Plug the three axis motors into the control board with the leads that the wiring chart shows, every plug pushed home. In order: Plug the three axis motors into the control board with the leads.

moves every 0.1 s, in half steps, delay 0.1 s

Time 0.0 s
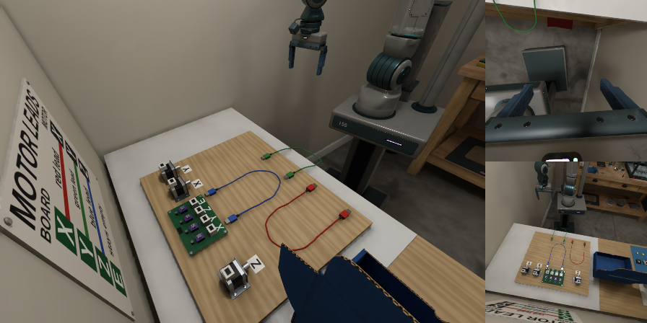C542 R554579463499600500428499570110e635487466

hold
B505500502
B518500507
B532500513
B538501517
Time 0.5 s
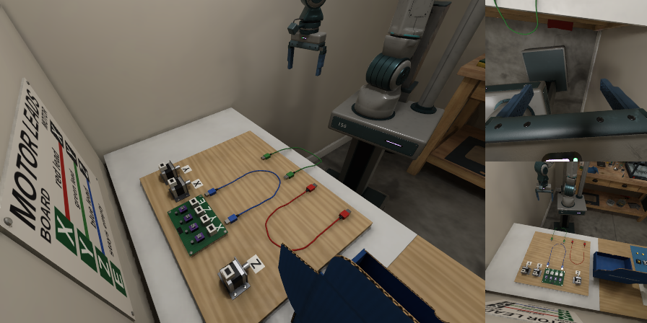C542 R551579459499600500428499569110e634487464

B532501515
B517500508
hold
hold
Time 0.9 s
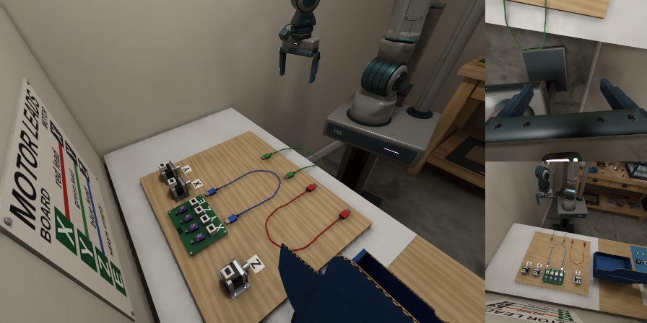C542 R544579447499600500425499566110e625487455

hold
hold
hold
hold
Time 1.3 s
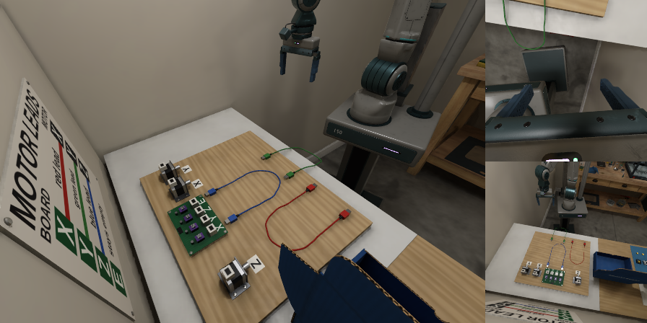C542 R544579448499600500426499567110e625487455

R482510468502508501495
R468520435504516500490
R460524421508524503500
R461524423507532504494
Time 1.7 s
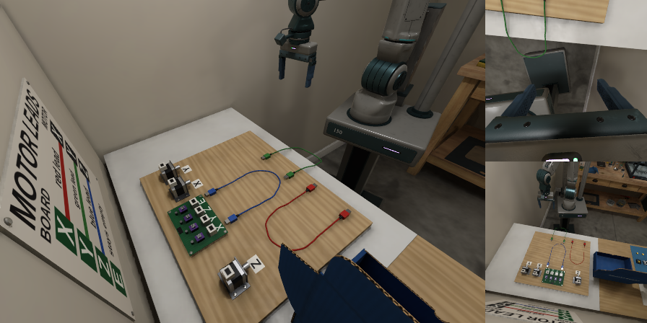C542 R540582439499600502431498572100e621487452

R461522423506534506500
R459526418504534505495
R457526414500536507500
R455526413499536509495
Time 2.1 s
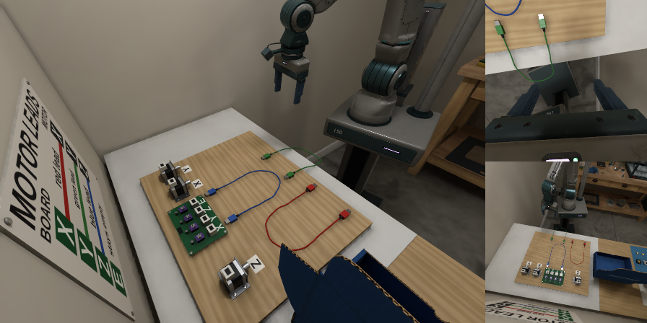C542 R531587423497600507451492587089e609488442

R458526417496532510500
R461524426494534510495
R478514456492560509500
R492504486490592508495
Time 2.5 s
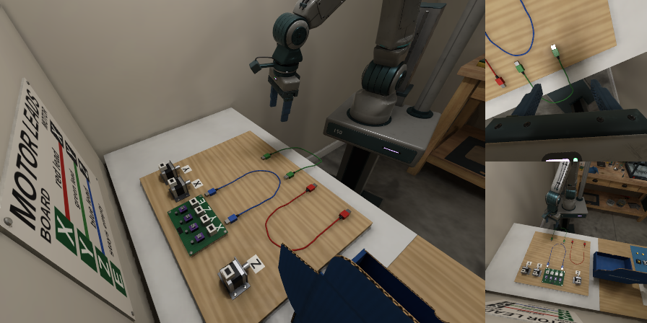C542 R522592406492600506484493598079e599491430

R500498500490608508500
R500498500491612506494
R500500500491612506500
R499500502491614506495
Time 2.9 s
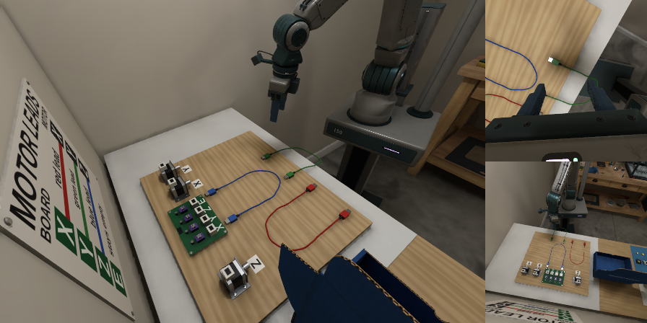C542 R522592406491599505551500586068e599491429

R501500503490614505500
R500500500490612505495
R500500500491612506500
R497500493491608506495
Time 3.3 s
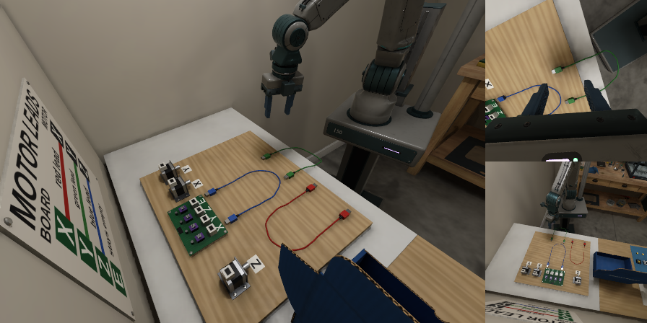C542 R522592406492600505599508511058e600492426

R481512462489580510500
R464524430488548511495
R453532409484532514500
R451532405480528516494
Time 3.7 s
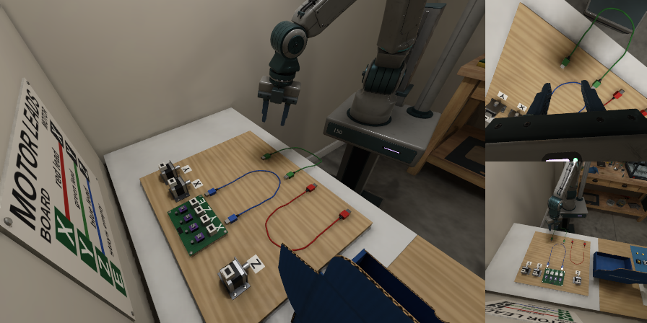C542 R517595396487599502595513470048e598494420

R454530408477526518500
R455530410477526518495
R456528416474524519500
R458528420472522518497
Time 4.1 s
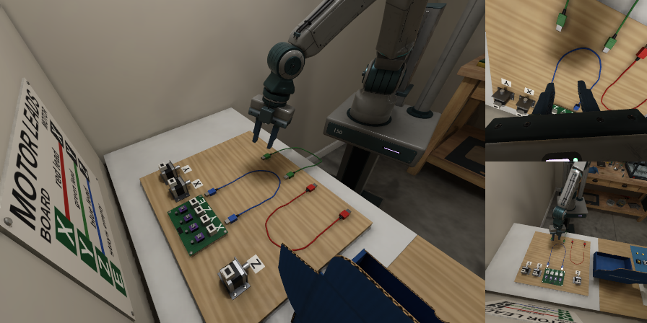C542 R507602377474596490585517450037e593499409

R461528426471520520500
R463528427471518520500
R464528430469518519500
R464528433468518518500
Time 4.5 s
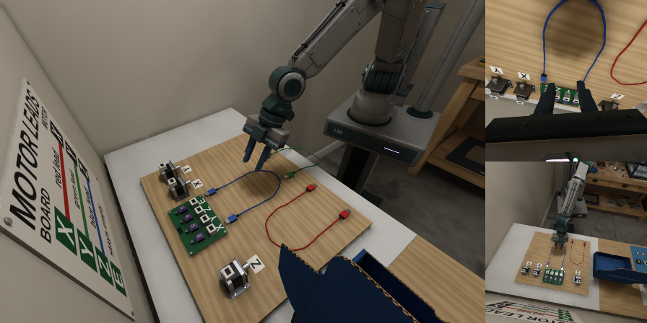C542 R498607362460588476574516435034e589504403

R466528434468516518500
R468528435468516518500
R468530438468516518500
R467532439469514516500
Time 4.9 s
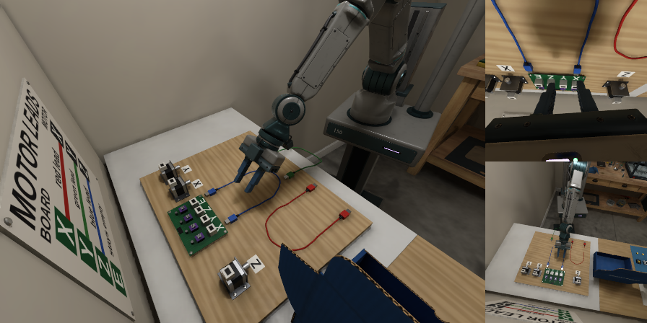C542 R490615346444574462562507422034e573511406

R469536443475512513500e415554522
R474540448482508510500e437556499
R486528465490502505500e463538496
hold
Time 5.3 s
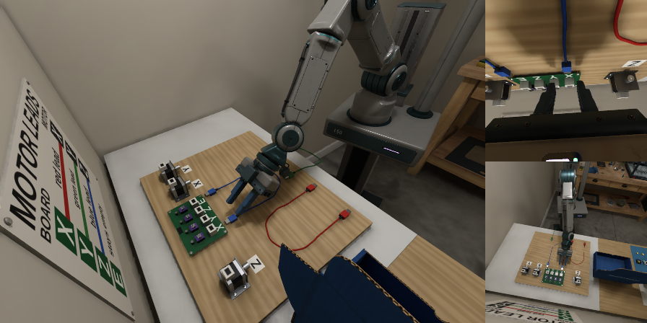C542 R485622337437565457556500417034e562519408

hold
hold
R498522496500500500494
R496540495
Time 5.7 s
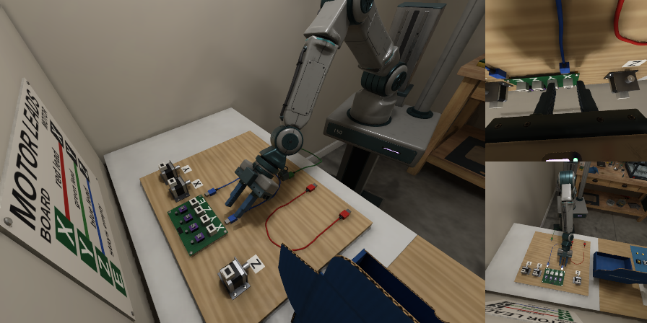C542 R485622336437564457557500418034e560521409

R498542496
R498526499
R501512503
hold
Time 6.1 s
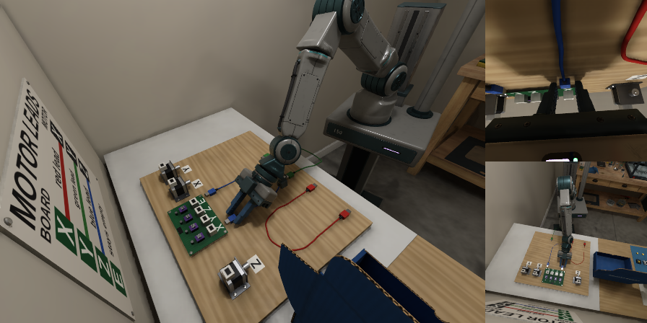C542 R484630336437564457557500418028e555526408

hold
R501500498500500500472
hold
hold
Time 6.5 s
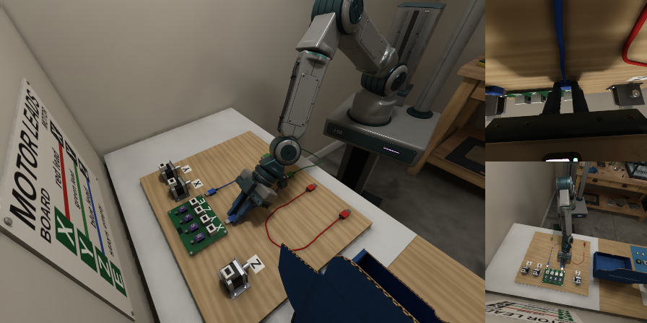C542 R484630336437564457557500418016e555526408

R500500500
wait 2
R504472500503496495500
R509446501508492491500
R516444508513488482500
R522460514518486478500
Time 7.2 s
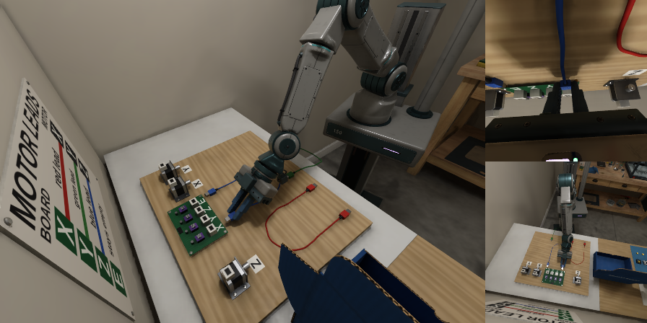C542 R485625336440567457559500419016e559522407

R524466515519484477500
R526464514519482477500
R526466514522482476500
R525466513524482477500
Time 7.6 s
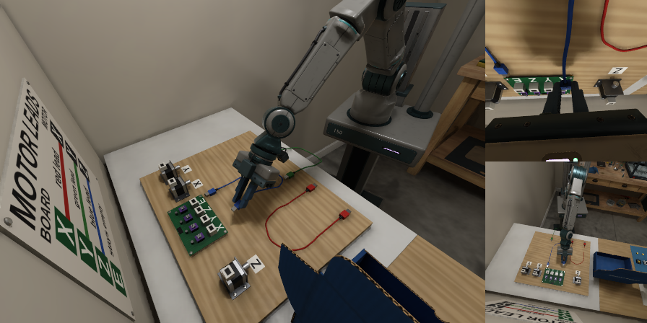C542 R490617339457581460568499427016e575515398

R526464507524480480500
R525462501523478482500
R521456485523478486500
R517454466521476492500
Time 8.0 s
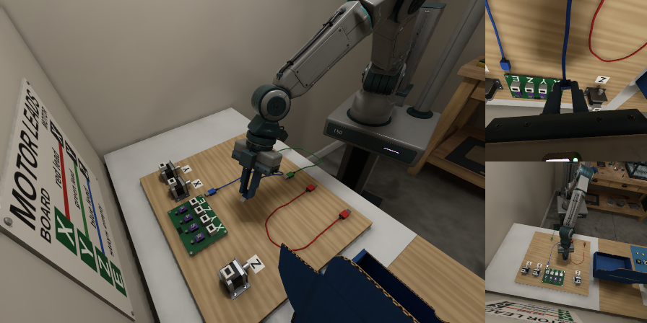C542 R496609340475592470578500437016e580515393

R508460441517476503500
R497470430511472512500
R494484449513444520500
R496494481518414523500
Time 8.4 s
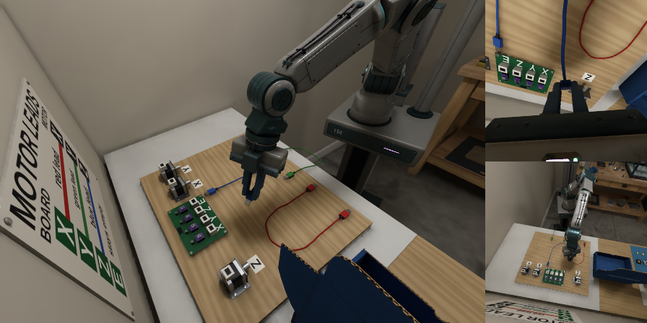C542 R497601330480595478588508452016e581520387

R499498502520396524500
R501498503521392523500
R501500498523392524500
R500500500523394524500
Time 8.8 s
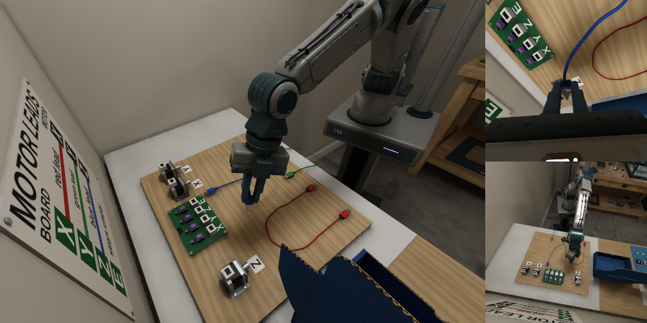C542 R497600328478595478594526521016e578519390

R500500500522394525500
R500500500522392525500
R500500500525392525500
R502500501525392525500
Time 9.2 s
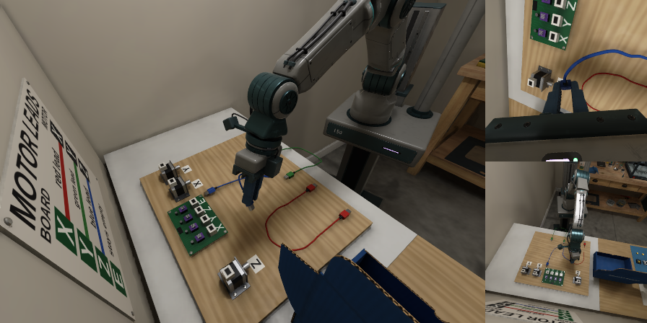C542 R497600327478595477546531583016e574518394

R502500501523392524500
R499500494520398524500
R488498462514430527500
R479496428503464530500
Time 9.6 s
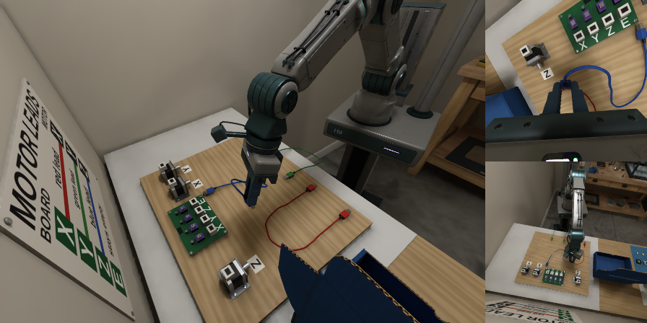C542 R497600327479595477470516594016e570518398

R475500409496484533500
R471504411490488534500
R469510417488490535500
R470518427488490535500
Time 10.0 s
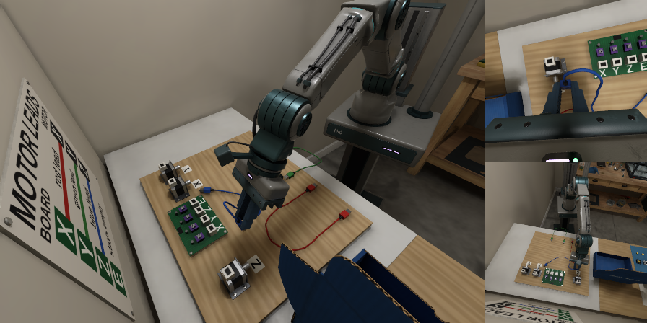C542 R492600311463588472450506586016e571525390

R475530437490492531500
R479536451490494527500
R486526473492496516500
hold
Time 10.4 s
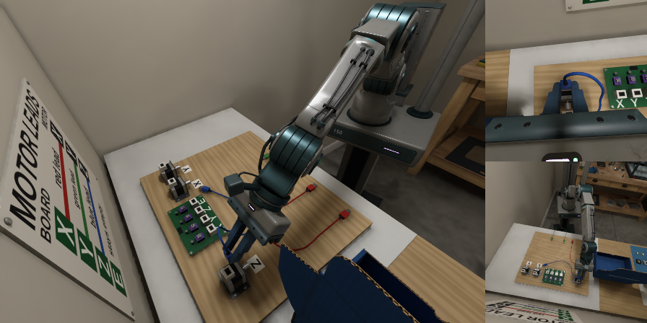C542 R486606297446575463443500582016e574534380

R500498500
hold
hold
hold
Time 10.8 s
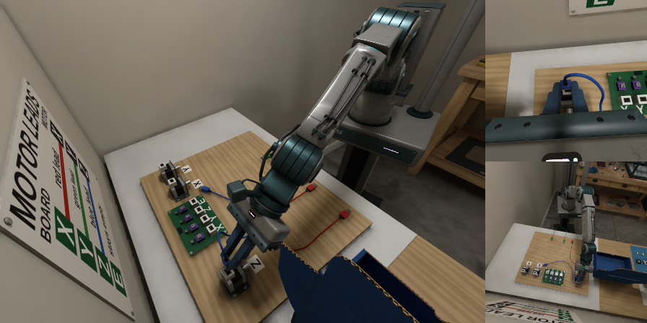C542 R486606296445574462443500582016e574534380

hold
R496510502503500499500
R493522503
R494524501
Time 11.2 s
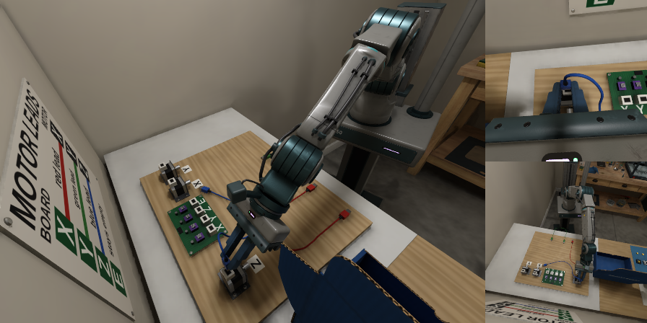C542 R485607296445574462443500582016e574535380

R497518501
R500514500
R502514501
R502518501
